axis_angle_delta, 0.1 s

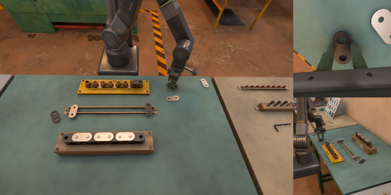R 290 330 16, 0 0 -100, 87 -49 0, 33. Base. Camera 837 140 626, -60 5 -80, 2 100 5

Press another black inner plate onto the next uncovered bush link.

position: 0.1 -0.9 2.6; rotation: -0.07 0.02 1.00 1.0; gripper: 2.3
base: 0.0 0.0 0.0
